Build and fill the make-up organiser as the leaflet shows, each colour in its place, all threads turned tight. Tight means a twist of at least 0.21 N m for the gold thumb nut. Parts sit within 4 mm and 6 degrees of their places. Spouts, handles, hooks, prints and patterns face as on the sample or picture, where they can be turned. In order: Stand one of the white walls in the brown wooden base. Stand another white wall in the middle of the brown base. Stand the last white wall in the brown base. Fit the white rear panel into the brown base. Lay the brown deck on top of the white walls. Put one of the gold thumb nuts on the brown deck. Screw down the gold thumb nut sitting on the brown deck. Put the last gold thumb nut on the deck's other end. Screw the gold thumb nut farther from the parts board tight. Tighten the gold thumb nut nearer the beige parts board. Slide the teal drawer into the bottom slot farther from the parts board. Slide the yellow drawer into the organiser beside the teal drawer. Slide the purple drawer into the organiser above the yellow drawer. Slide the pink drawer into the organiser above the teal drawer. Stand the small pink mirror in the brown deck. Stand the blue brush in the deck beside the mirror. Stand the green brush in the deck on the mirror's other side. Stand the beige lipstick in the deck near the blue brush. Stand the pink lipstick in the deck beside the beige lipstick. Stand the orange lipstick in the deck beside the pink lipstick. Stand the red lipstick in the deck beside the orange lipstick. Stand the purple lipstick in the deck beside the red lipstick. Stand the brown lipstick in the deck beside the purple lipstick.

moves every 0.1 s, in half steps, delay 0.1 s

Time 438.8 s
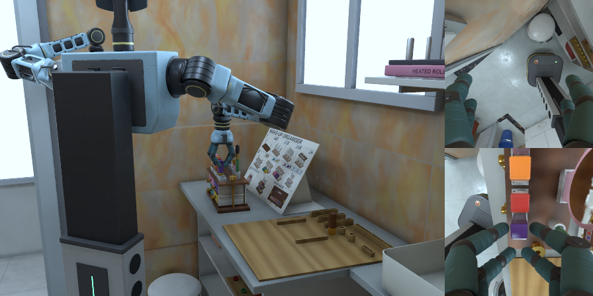C513 R499595618497600502597502524028t518479631i519523631m481513631r481486631e543538554 L376528647500600500594500465112t519566631i519434631m481434631r481566631e316498606

Rr500495500
R501488497t500501500
R501474497
R502448496
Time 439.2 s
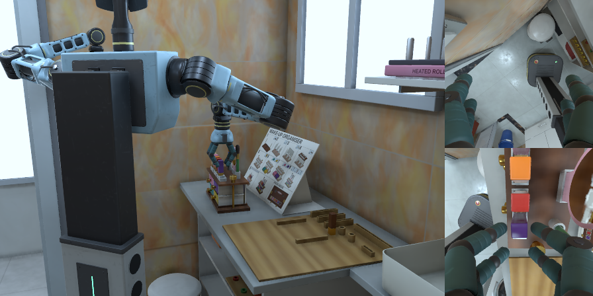C513 R499594618497600502597502524028t518478631i519522631m481521631r481479631e543538554 L376528647500600500594500465112t519566631i519434631m481434631r481566631e316498606

R505422492
R518410479
R530416462
R553442438499502498500
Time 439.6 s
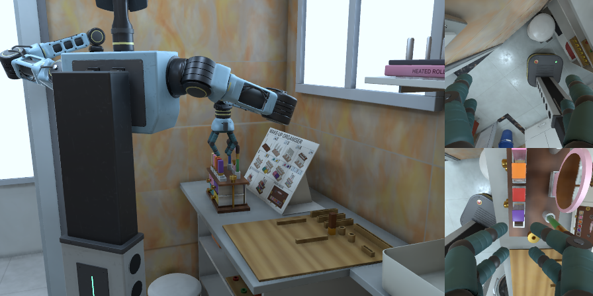C513 R500581617497600502597502524027t518479631i519522631m481521631r481479631e545534553 L376529647500600500594500465112t519566631i519434631m481434631r481566631e316498606

R574470415497506499500
R596502397497524499500
R609524391498550501500
R617544393499570498500
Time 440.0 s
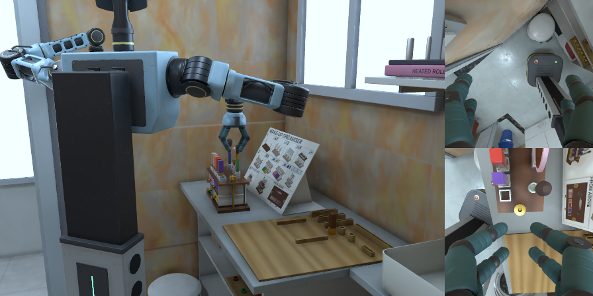C513 R513577603498600502599502517027t518479631i519522631m481521631r481479631e551527538 L376528647500600500594500465112t519566631i519434631m481434631r481566631e316498606

R618558399497578499500
R620566405497580499500
R622568409497582499500
R624566412498582497500
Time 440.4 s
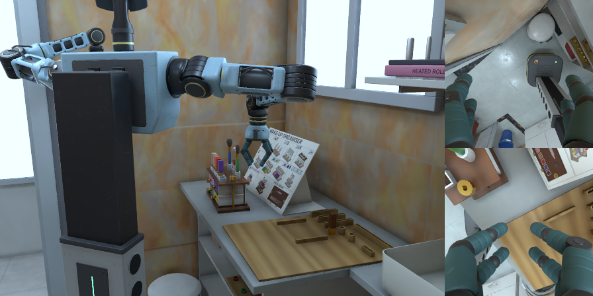C513 R533587586498600502596502472027t518479631i519522631m481521631r481479631e552514515 L376528647500600500594500465112t519566631i519434631m481434631r481566631e316498606

R627564413498582497500
R627562413498580497500
R629560412499580498500
R630560413499580498500
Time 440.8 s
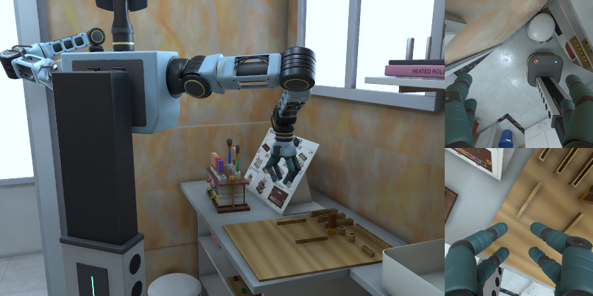C513 R554598571499600501572501430027t518479631i519522631m481521631r481479631e549504506 L376528647500600500594500465112t519566631i519434631m481434631r481566631e316498606

R628560414499580498500
R620558420499570498500
R608556427499552498500
R582548443499532498500
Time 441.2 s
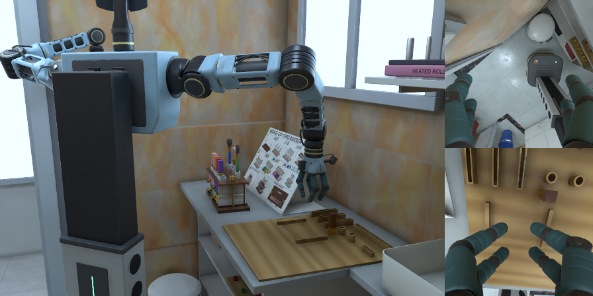C513 R576608557499600500534501406027t518479631i519522631m481521631r481479631e549503505 L376528647500600500594500465112t519566631i519434631m481434631r481566631e316498606

R556536462
R529522479
hold
hold
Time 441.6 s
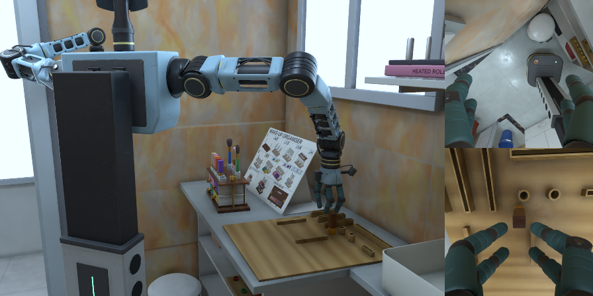C513 R586615550500600500524500403027t518479631i519522631m481521631r481479631e550507507 L377528647500600500594500465112t519566631i519434631m481434631r481566631e316498606

R497500499
hold
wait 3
R497498499
R496498500
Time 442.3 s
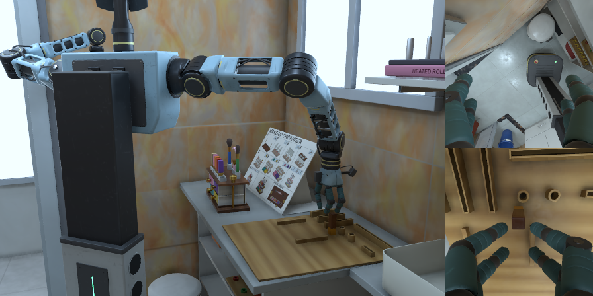C513 R586615550500600500525500403027t518479631i519522631m481521631r481479631e550508507 L376528647500600500594500465112t519566631i519434631m481434631r481566631e316498606

hold
hold
hold
R498512497
R496524498500502500500
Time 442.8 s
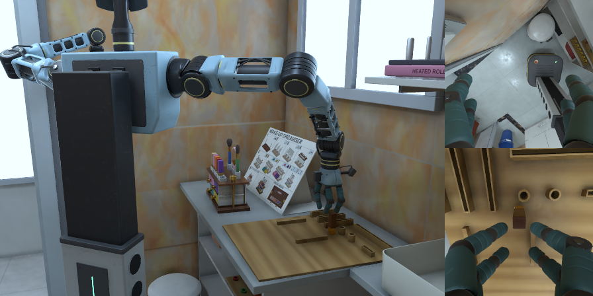C513 R585615551500600500525500403027t518479631i519522631m481521631r481479631e550508507 L376528647500600500594500465112t519566631i519434631m481434631r481566631e316498606

R496532498
R497530499
R499524498
R499518498
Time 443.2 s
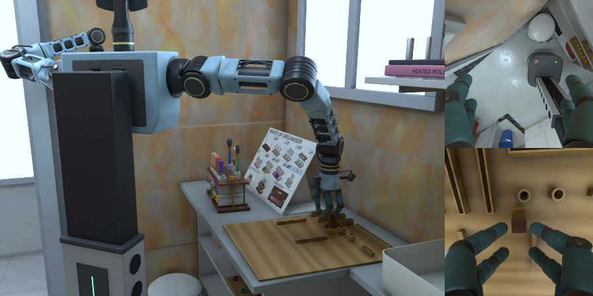C513 R585619550500600500524500403027t518479631i519522631m481521631r481479631e550510509 L376528647500600500594500465112t519566631i519434631m481434631r481566631e316498606

hold
hold
hold
hold
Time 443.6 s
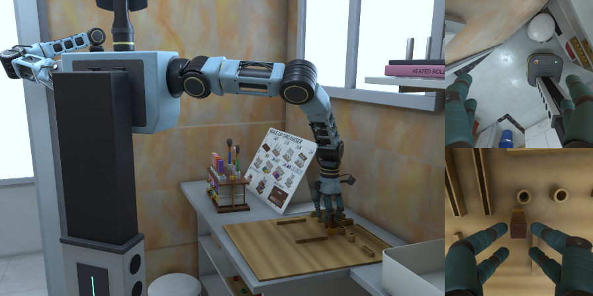C513 R585622550500600500524500403027t518479631i519522631m481521631r481479631e551512509 L376528647500600500594500465112t519566631i519434631m481434631r481566631e316498606

Rt500505500i500496501m500496501r500504501
hold
Rt500505500i500495500m500496500r500504500
Rt500505500i500494500m500495500r500505500
Rt500505500i500494500m500494500r500505500
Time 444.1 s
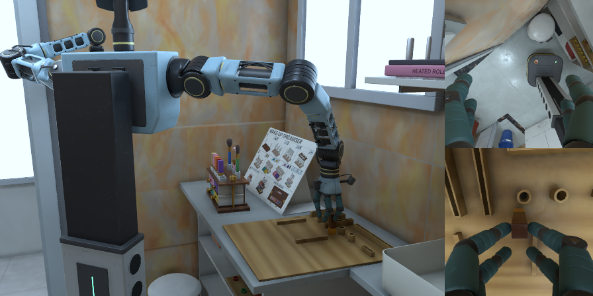C513 R585622550500600500524500403018t518484631i519518631m481517631r481482631e551512509 L376528647500600500594500465112t519566631i519434631m481434631r481566631e316498606

Rt500501500i500499500r500505500
Rt500500499m500495500r500505500
Rm500494500r500505500
Rr500505500
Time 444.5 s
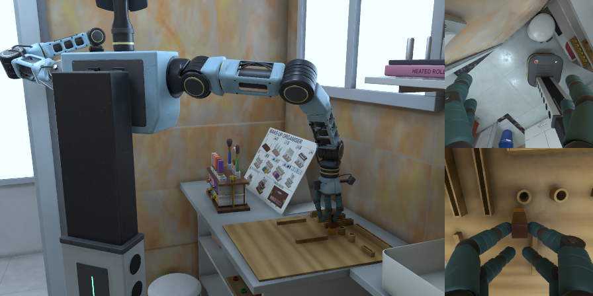C513 R585622550500600500524500403017t518484631i519518632m481511631r481488631e551512509 L376528647500600500594500465112t519566631i519434631m481434631r481566631e316498606

Rm500494500r500505500
Rr500505500
Rt500502499i500494498m500496498r500503498
Rt500506498i500489496m500492496r500507496
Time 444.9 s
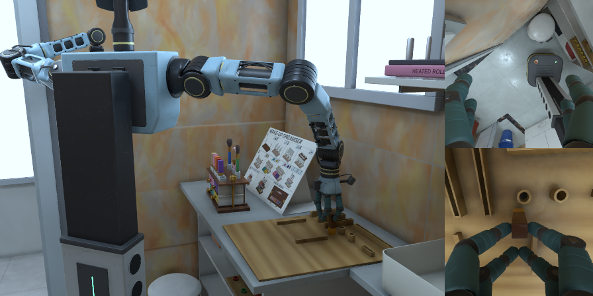C513 R585622550500600500524500403017t518484631i519518632m481506632r481493632e551512509 L376528647500600500594500465112t519566631i519434631m481434631r481566631e316498606

Rt500509497i500485494m500488493r500512493
hold
hold
R497488499r500511495
R494476502
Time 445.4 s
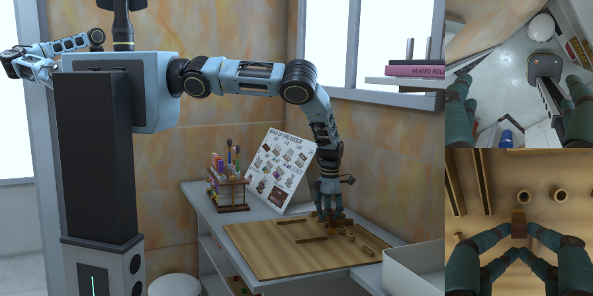C513 R585622550500600500524500403014t518485631i519516631m481505630r481494630e551512509 L376528647500600500594500465112t519566631i519434631m481434631r481566631e316498606

R480460513499488498500
R458448527499476498500
R429436545500456500500
R406428562500442500500e492470479
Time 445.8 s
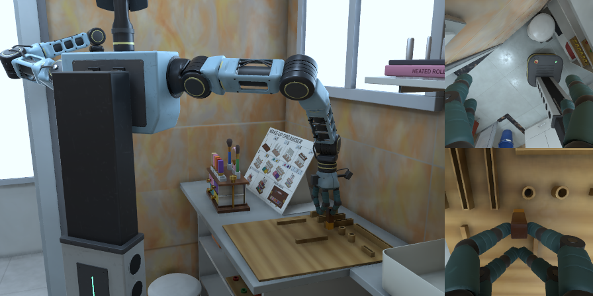C513 R583616552501600500529499404014t518485631i519516631m481505630r481494630e550508508 L377528647500600500594500465112t519566631i519434631m481434631r481566631e316498606

R392426573500432500500
R385426580500426500500
R382428582498424501500
R381430585498424501500
